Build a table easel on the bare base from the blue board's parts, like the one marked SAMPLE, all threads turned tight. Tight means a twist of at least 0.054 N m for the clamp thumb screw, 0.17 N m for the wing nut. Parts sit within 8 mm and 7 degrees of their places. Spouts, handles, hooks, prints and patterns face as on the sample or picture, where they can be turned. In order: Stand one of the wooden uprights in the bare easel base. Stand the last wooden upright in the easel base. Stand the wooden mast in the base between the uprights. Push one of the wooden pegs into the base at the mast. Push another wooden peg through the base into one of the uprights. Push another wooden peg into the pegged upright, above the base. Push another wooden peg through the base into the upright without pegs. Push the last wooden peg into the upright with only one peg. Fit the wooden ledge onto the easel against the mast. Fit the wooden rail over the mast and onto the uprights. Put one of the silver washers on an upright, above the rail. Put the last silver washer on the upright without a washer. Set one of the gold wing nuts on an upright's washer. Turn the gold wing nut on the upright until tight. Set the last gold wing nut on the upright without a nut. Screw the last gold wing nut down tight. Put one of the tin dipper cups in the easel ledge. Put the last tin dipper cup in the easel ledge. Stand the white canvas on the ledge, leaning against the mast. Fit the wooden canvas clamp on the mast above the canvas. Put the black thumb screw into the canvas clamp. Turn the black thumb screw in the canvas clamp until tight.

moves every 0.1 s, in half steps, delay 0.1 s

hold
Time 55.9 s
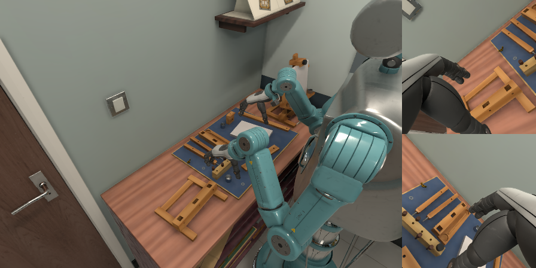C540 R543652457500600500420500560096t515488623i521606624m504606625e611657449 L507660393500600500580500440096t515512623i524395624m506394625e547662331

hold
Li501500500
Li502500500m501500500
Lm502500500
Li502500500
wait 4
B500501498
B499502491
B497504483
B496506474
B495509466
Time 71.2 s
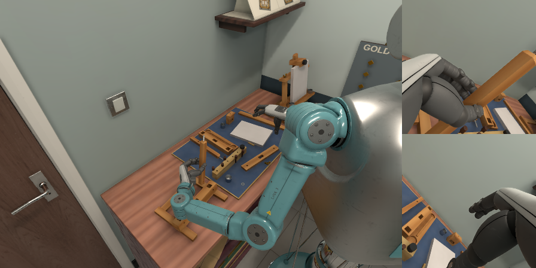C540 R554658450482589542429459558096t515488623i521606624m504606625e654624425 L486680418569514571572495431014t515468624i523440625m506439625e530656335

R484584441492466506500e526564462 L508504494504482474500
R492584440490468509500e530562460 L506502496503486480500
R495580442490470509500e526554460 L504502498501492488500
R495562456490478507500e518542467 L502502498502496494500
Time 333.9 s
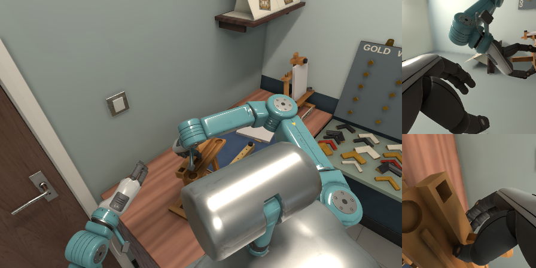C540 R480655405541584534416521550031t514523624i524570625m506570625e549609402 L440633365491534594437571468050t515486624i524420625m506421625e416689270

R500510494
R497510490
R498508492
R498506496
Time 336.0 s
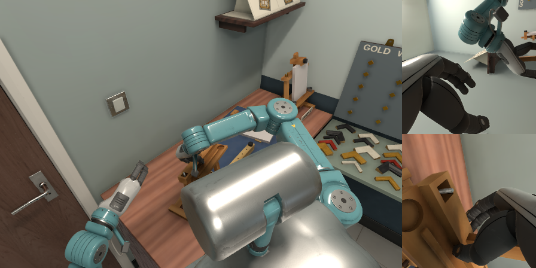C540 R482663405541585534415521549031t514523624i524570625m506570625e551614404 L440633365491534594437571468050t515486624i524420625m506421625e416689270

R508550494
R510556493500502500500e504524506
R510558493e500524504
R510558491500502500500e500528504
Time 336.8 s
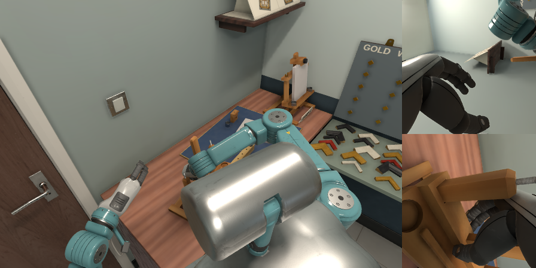C540 R486686403541585533416521551031t514523624i524570625m506570625e551626405 L440633365491534594437571468050t515486624i524420625m506421625e416689271

R506544494
R504530496
R504516498
R502508498
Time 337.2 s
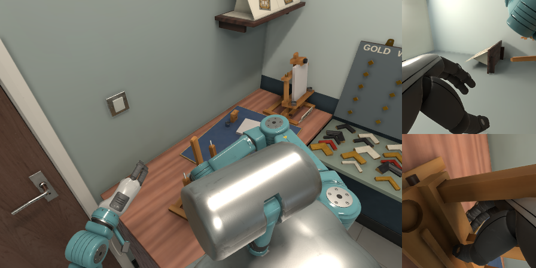C540 R487696401541585533417521552031t514523624i524570625m506570625e551631405 L440633365491534594437571468050t515486624i524420625m506421625e416689270

R500504500
R500502500
hold
hold
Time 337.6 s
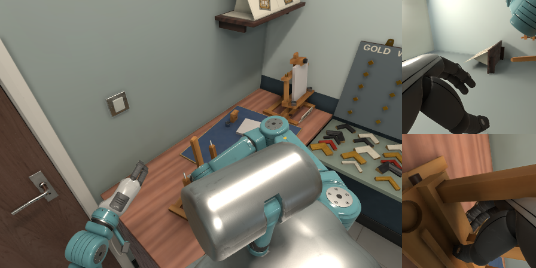C540 R487697401541585533417520552031t514523624i523570625m506570625e551632405 L440633365491534594437571468050t515486624i524420625m506421625e416689270

R502502500t501513497i500494498m499493498 Lt500497500i499501500m500501500
R502500498t499500500i500499500m500499500 Lt501491499i499504500m500504500
Rt500499500i500501500m500501500 Lt500497500i499502500m500501500
R502498498t500499500i500502500m500502500 Lt500491499i500505500m500505500
R500496496496502502500t500498500i500502500m500502500 Lt500503500i501500500m500499500
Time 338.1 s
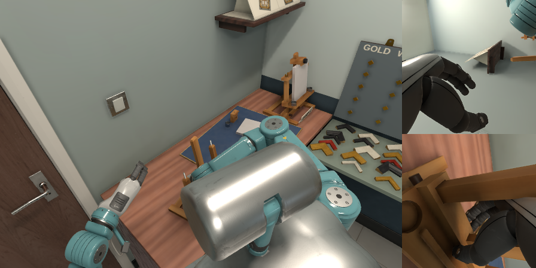C540 R487697401541585533417521552034t513522624i524571625m506571626e551632405 L440633365491534594437571468042t516481624i523423625m506424625e416689270

R496492494490502507500t500497500i500502500m500502500 Li500499500
R491488487481502513500t501495500i500505500m500505499 Li500498500
R487482481475504520500m500504499
R485478479471506522500t501498500i500502500e532498506
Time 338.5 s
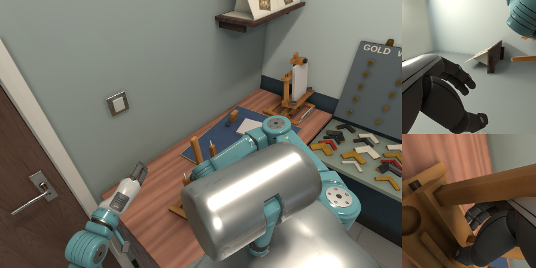C540 R486696399538589526416520551040t514519624i524574625m506574626e553632406 L440633365491534594437571468044t515483624i524423625m506423625e416689270

R485478479469506522500m501500500
R489478479469504522500m500499500
R499478476473504520500
R522474471485502513500
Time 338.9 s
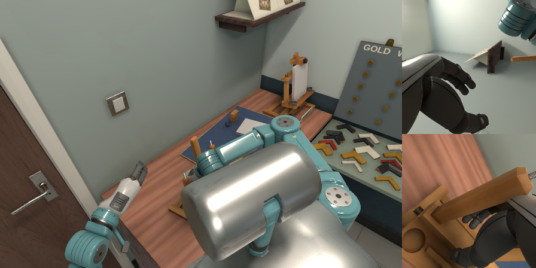C540 R483691394523597505415518550045t514517624i524576625m507577625e560633407 L440633365491534594437571468046t515483624i524423625m506423625e416689271

R544472467
R554470465498500500500
R552472467
R541478476
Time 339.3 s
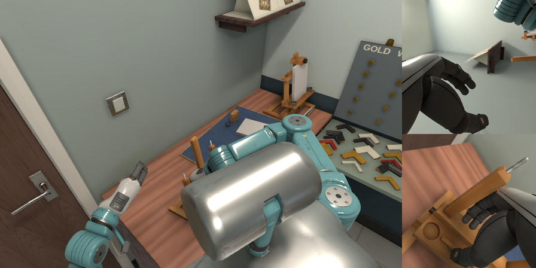C540 R490686387517598497415516550044t514517624i524576625m506576625e569632407 L440633365491534594437571468046t515483624i524423625m506423625e416689271

R527488484500500500500
R514494493
hold
hold
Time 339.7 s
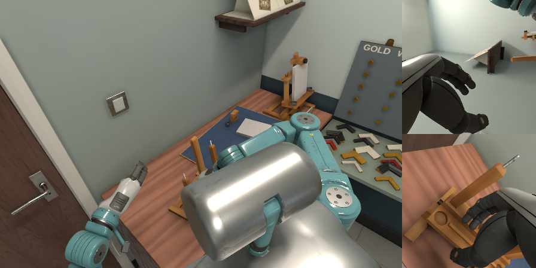C540 R496682383517599497415516550044t515517624i524576625m506576625e574630407 L440633365491534594437571468046t515483624i524423625m506423625e416689271

hold
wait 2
B499496502
B496489507
B493481512
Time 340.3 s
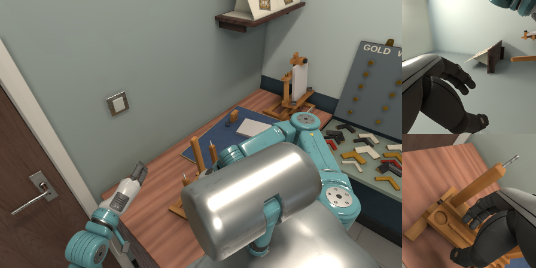C540 R496682383517598497415516550044t515517624i524576625m506576625e574630407 L440633365491534594437571468046t515483624i524423625m506423625e417689270

B491473516
B489465520
B487458524
B485453528
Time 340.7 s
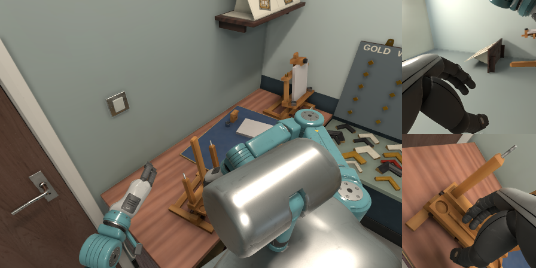C540 R503682384517598498413516546044t515517624i524576625m506576625e580630412 L448633363487534593439571465046t515483624i524423625m506423625e429689268

B484448531
B483443534
B481439536
B480436538
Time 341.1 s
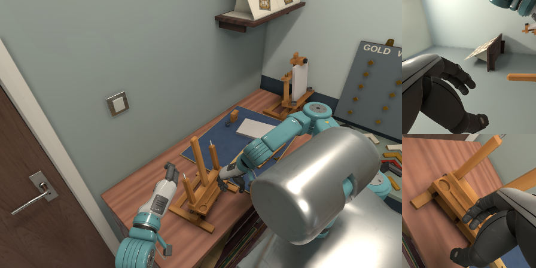C540 R517682388518598500409516537044t515517624i524576625m506576625e591630423 L464633362478534591442571460046t515483624i524423625m506423625e454689266

L502500500 B480435539
B480434539
B480434539
B481434539
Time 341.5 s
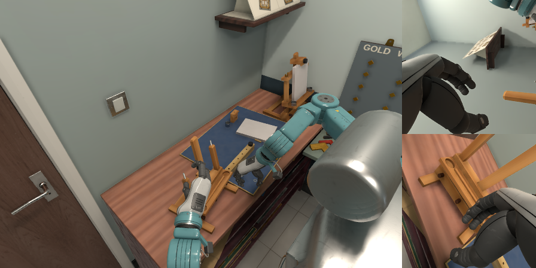C540 R534682395517598502405516526044t515517624i524576625m506576625e603630438 L484633363467534588447571453046t515483624i524423625m506423625e486689265

B481437538
B482440535
B483444533
B484448531
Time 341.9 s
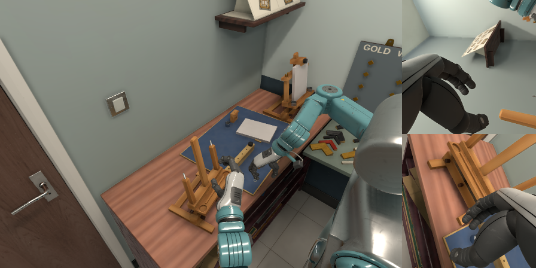C540 R549682403517598504402516515044t515517624i524576625m506576625e613630454 L504633366457534584453571447046t515483624i524423625m506423625e516689269

B485454527
B487461523
B490468520
B492474516
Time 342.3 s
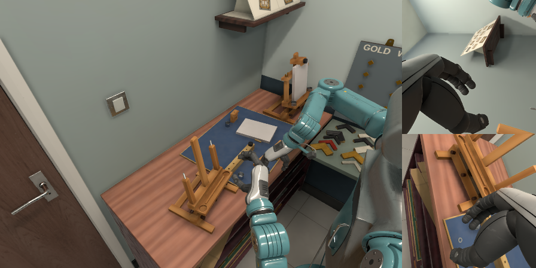C540 R560682411517599505402516506044t515517624i524576625m506576625e619630467 L518633369450534580458571444046t515483624i524423625m506423625e539689274

B494482511
B496490506
hold
hold
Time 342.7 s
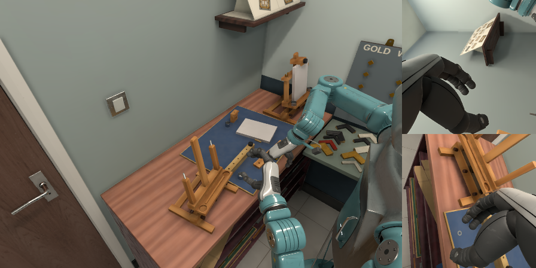C540 R565682414516599506401516503044t514517624i524576625m506576625e621630472 L524633371447534578460571442046t515483624i524423625m506423625e548689277

hold
R500500500
hold
hold
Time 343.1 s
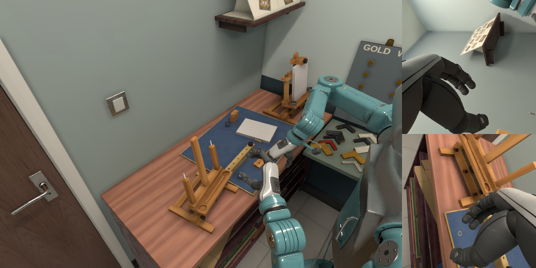C540 R564682414516598506401516503044t515517624i524576625m506576625e621630472 L523633371448534578460571442046t515483624i524423625m506423625e548689277

R495498518500498500500 L496508498496502500500
R492498541498496500500 L492518496490504499500
R490502567 L486534495480506497500
R489508585502498500500 L482546495472510496500
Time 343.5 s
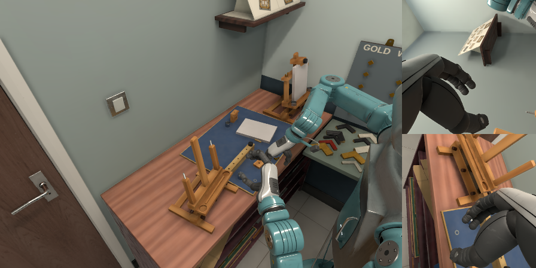C540 R563682418516599505401516501044t515517624i524576625m506576625e624630473 L523635370449537578459569440046t515483624i524423625m506423625e547688275

R494516595506502502500 L478556493466512496500
R500524596506506506500 L475558491464512496500
R506526596505510510500 L475558491464512496500e475468487
R510524598503512514500 L476558493464512496500
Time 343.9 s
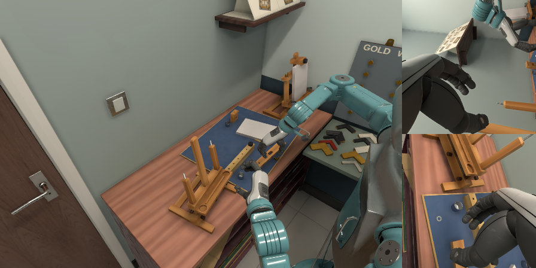C540 R562685437515599508401515503044t515517624i524576625m506576625e637633477 L518647369456555571456555429046t515483624i524423625m506423625e543680268

R512520599499512518500 L476560495464512494500
R514516599497512522500 L476560493464512494500
R514514593495510522500 L478560493464512496500
R513514585495510520500 L476560493464512496500
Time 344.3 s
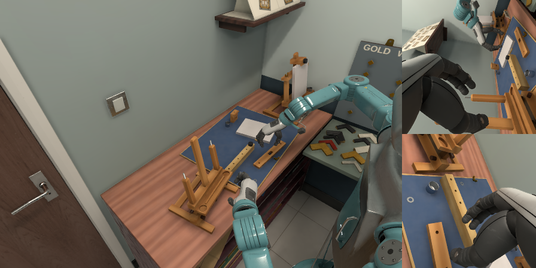C540 R564690458503600506401502512044t515517624i524576625m506576625e655635478 L514660367464574557451537421046t515483624i524423625m506423625e537674268

R510512564497508514500 L476562495466510496500
R506508540498504508500 L476566495466508496500
R501502518498502504500 L474578496470500496500
L474588500474494496500
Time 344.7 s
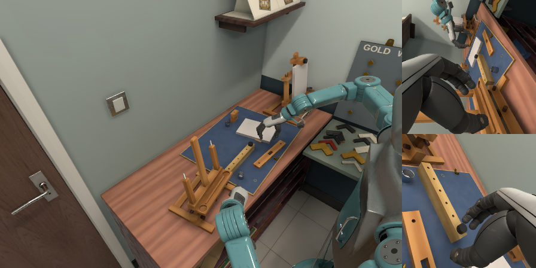C540 R566692471492600504402492517044t515517624i524576625m506576625e665636477 L509674365470587539445517418046t515483624i524423625m506423625e533671272

L472596504478492497500
L467598510482492499500
L463596518486496501500
L463588520490502501500
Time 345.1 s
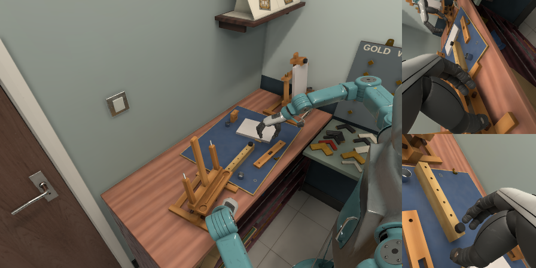C540 R566692472492600503402491518044t515517624i524576625m506576625e665636477 L503694365471593522449505414046t515483624i524423625m506423625e533673277

L471564518
L483540513498502500500
L492518506
hold
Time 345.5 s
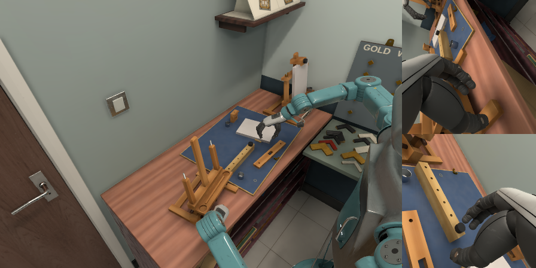C540 R566692472492600503402491518044t515517624i524576625m506576625e665636477 L496709369471594518448501415046t515483624i524423625m506423625e533676283

hold
L500500500
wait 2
L498504500
L496508502
L494518504
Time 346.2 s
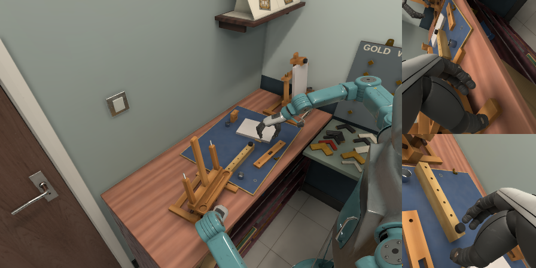C540 R566692472492600503402491517044t515517624i524576625m506576625e665636477 L496710369471594518448500415046t515483624i524423625m506423625e533677284

L492524504
L492530504
L490532505498500502500
L488532507
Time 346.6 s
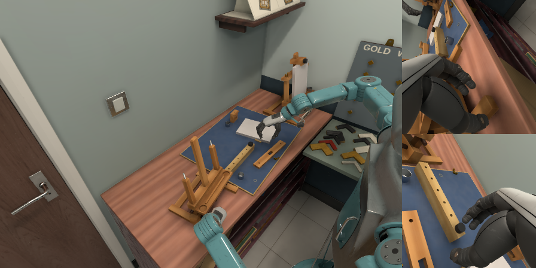C540 R566692472492600503402491517044t515517624i524576625m506576625e665636477 L495715370471594518448500415046t515483624i524423625m506423625e534678285

L490528507
L494520504
L496512502
L498506500
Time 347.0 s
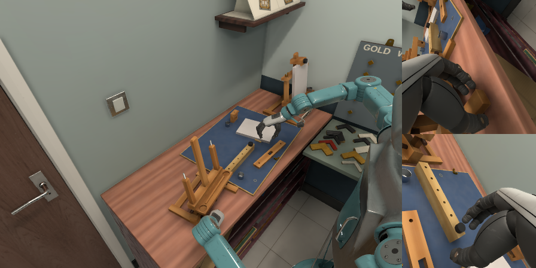C540 R566692472492600503402491517044t515517624i524576625m506576625e665636477 L492721371471594517448499415046t515483624i524423625m506423625e534679288

L500502500
hold
hold
Lt500495500i500505500m500505500
hold
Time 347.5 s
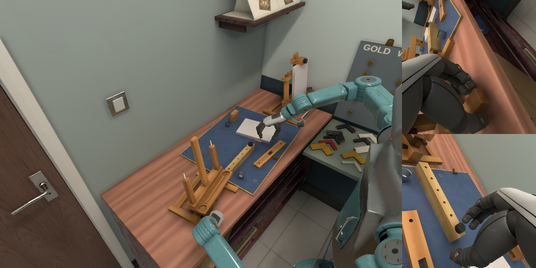C540 R566692472492600503402491517044t515517624i524576625m506576625e665636477 L492721371470594517448499415045t515483624i524423625m506423625e534679288

Lt500495500i500505500
Lt500496500i500505500m500505500
Lt500497500i500505500m500504500
Lt499497500i500505500m500505500
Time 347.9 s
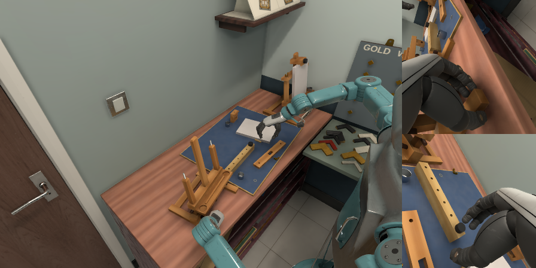C540 R566692472492600503402491517044t515517624i524576625m506576625e665636477 L492721371470594517448499415034t516478624i524429625m506429625e534679288

Lt499497500i500505500m500505500
Lt500497500i500505500m500504500
Lt500496500i500505500m500499500
Lt500501500i500501500m500501500
Lt501487497i499507498m500507498
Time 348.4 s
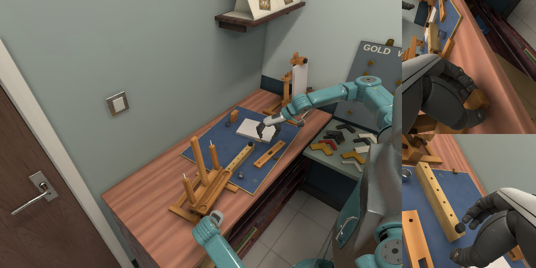C540 R566692472492600503402491517044t515517624i524576625m506576625e665636477 L492721371471594517448499415027t515475624i524434626m506432625e534679288

Lt503473491i498514495m499514495
Lt504463485i497520493m499518492
Lt504465485
Lt504464485i498520493m499518492
hold
Lt503471489i498517495m500515494
Lt503475491i498515495m501513495
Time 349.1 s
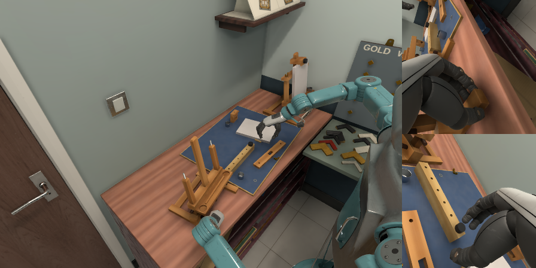C540 R566692472492600503402491517044t515517624i524576625m506576625e665636477 L492721371471594517448499415023t515472624i524435625m505435625e534679288

hold
L498500498
L494500496500502500500t503471489i498516494m499515494
L488500493500504500500t503468487i497518494m498517493
L479500491500504500500t503464485i497520493m498519492
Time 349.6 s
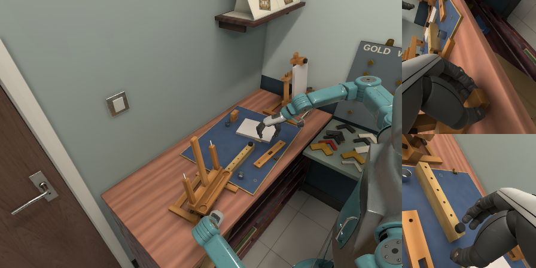C540 R566692472492600503402491518044t515517624i524576625m506576625e665636477 L492721371471594518447500415023t516472624i524434625m507434625e534679288

L471500488500504500500
L469500488500506500500t504465485
L467500486500506500500
L469500486500506500500
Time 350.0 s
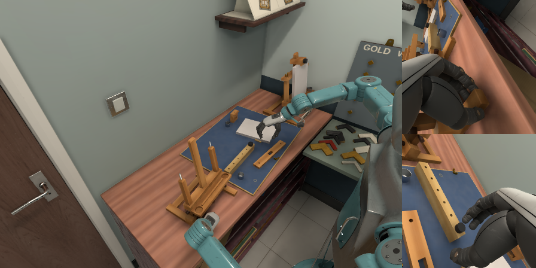C540 R566692472492600503402491517044t515517624i524576625m506576625e665636477 L487721369472594519444500417022t514472624i524435625m506434625e532677290

L467500484498506502500
L469500486
L469500488500504500500
L471500488500506500500
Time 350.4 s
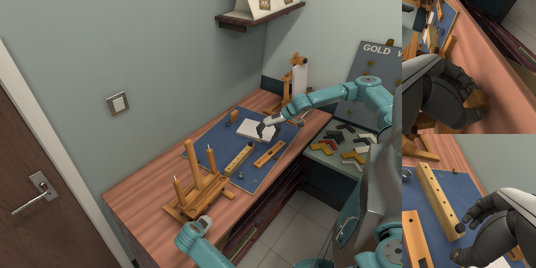C540 R566692472492600503402491517044t515517624i524576625m506576625e665636477 L481721366472594520441500419023t514472624i525435625m506434625e530674293

L475500489
L483500491498502502500
L490500497t507464484
hold
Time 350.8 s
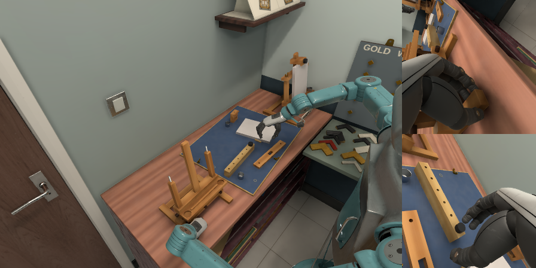C540 R566692472492600503402491517044t515517624i524576625m506576625e665636477 L476721364473594521438500422022t513473624i525435625m506434625e528672296

hold
hold
R476512497500514498500t501499500i500501500m500502500e464502504 Lt503481494i498510497m500510496
R450524495498528496500e434508508 Lt499500500i500500501m500501500
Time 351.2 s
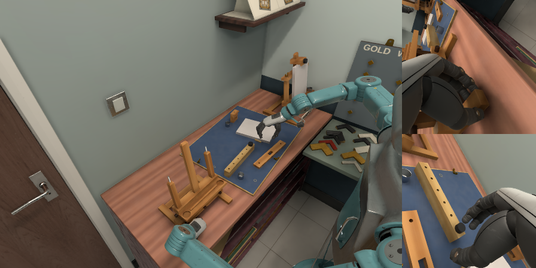C540 R565692472492600503402492519044t515517624i524576625m506576625e665636477 L476721364473594521438499422023t514473624i525436625m506434625e528671297

R436528496496534494500m500501500 Lt500501500i500499500m500499500
R436528496496536494500 Lt500501500i500498500m499498500
R434530496498536496500 Lt500501500i500497500m500498500
R434530496498536496500 Lt500502500i500497500m500497500
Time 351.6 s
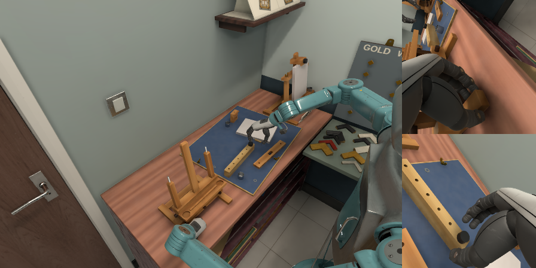C540 R552698471497600502410496542046t515516624i524577625m506578625e649639478 L476721364473594521438499422027t513476624i525434626m506432626e528671296

R442530495498532496500 L502494498t501507500i500491500m500492500
R450526497498528496500 L506486496t502507500i500488500
R470516498498516498500 L510472491t502505500i499492500m500495500
R490506499500506500500 L513458489i499498500
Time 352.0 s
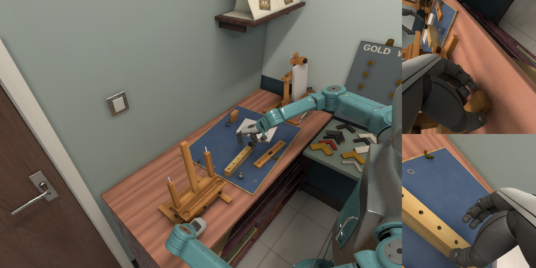C540 R541704470500600500421500561046t515516624i524577625m506577625e632643475 L476719364473594521438499422042t514482624i524424626m506425626e528671295

L519450487502498498500
L527450484502494498500
L541456478502488494500
L549466475502482492500
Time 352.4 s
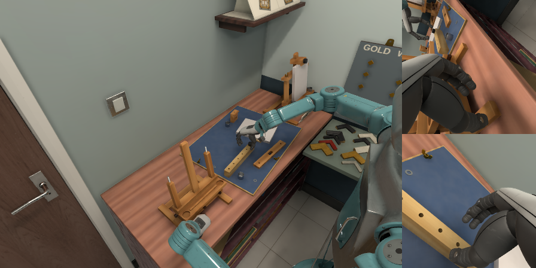C540 R540704470500600500422500562046t515516624i524577625m506577625e630644474 L481709360473594520441500420043t515482624i524424626m506424626e528671288

L535482484502486494500
L514494495
hold
hold
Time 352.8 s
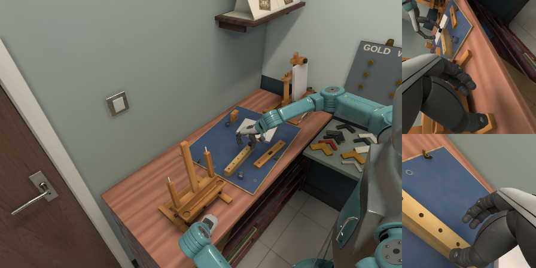C540 R540704470500600500422500562046t515516624i524577625m506577625e630644474 L487706357474595519447503415043t515482624i524424626m506424626e531673279

hold
hold
L498500500
hold
L498500500
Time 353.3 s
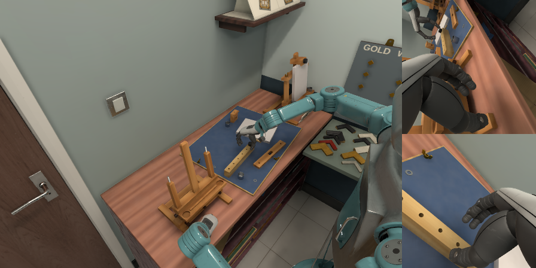C540 R540704470500600500422500562046t515516624i524577625m506577625e630644474 L487705357475595519447503415043t515482624i524424626m506424626e531672280

hold
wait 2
R500506500
R500514500
R500528500
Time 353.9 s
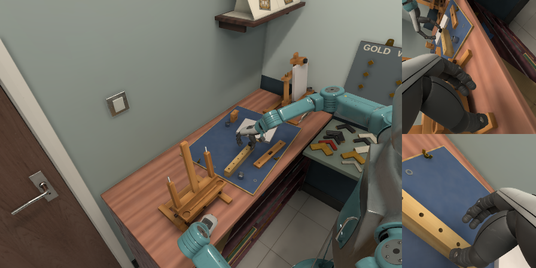C540 R540705470500600500422500562046t515516624i524577625m506577625e630644474 L487705357474595519447503415043t515482624i524424626m506424626e531672280

R500538500e494510496
R500542500
R498540502
R500532500498500500500
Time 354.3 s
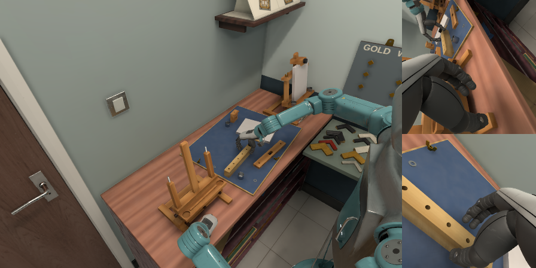C540 R540713470500600500422500562046t515516624i524577625m506577625e629647473 L487706358475595519447503415043t515482624i524424626m506424626e531672280

R500520500
R500510498
hold
hold
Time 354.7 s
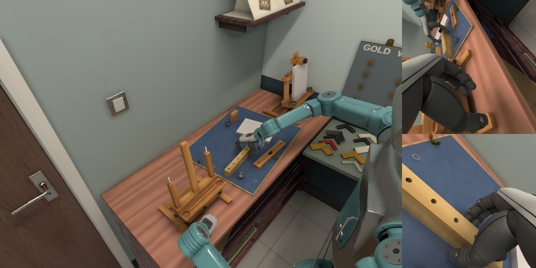C540 R540717470500600500422500562046t515516624i524577625m506577625e628649473 L487705358474595519447503415043t515482624i524424626m506424626e531672280

hold
Rt500505500i500495500m500495500
hold
Rt500505500i500495500
Rt500504500i500495500m500495500
Rt500504500i500495500
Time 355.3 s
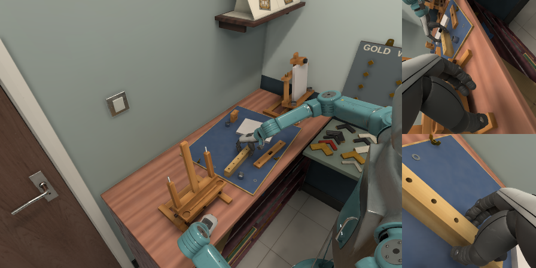C540 R540717470500600500422500562038t515520624i524573625m506573625e628649473 L487705357474595519447503415043t515482624i524424626m506424626e531672280

Ri500495500m500495500
Rt500504500i500495500m500495500
Rt500504500i500499500m500495500
R500500500t499504500m500501500
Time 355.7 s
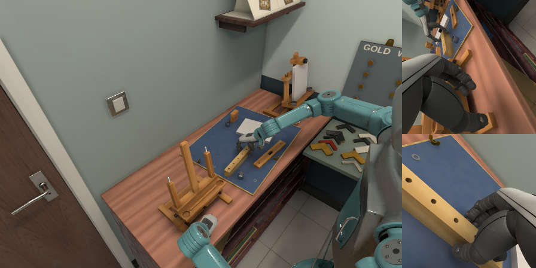C540 R540717470500600500422500562029t516524624i524568626m506568625e628649473 L487706358474595519447503415043t515482624i524424626m506424626e531672280

Rt499500500i500498500m500499500
Rt501513497i499491498m500493498
Rt503526491i498484495m500485494
Rt504537484i497479492m499481491
Ri497480493
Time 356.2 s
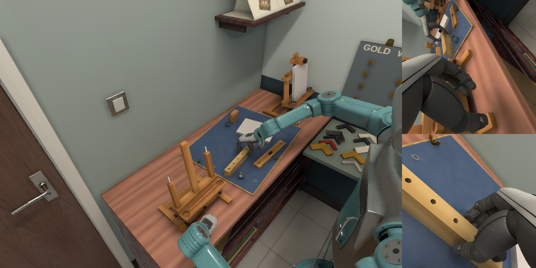C540 R540717470500600500422500562024t515528624i524566625m507566625e628649473 L487706358475595519447503415043t515482624i524424626m506424626e531672280

Ri497480493m499481492
hold
Ri497479493
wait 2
R498500500
R496500498
R490500495500502500500
R484500493
